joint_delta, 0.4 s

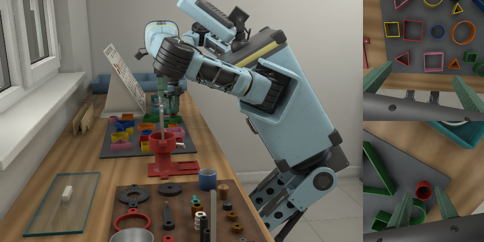R joints -22 138 51 126 106 -66 108, 416 -200 899, 0 0 -100, -60 -80 0, 42. L joints 145 30 -86 110 115 -98 82, 421 99 1051, 0 0 -100, 0 -100 0, 110. Torso joints 350. Base. Camera 246 1470 1328, 8 -96 -28, -100 -7 -2

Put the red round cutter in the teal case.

R486505489501481516508500
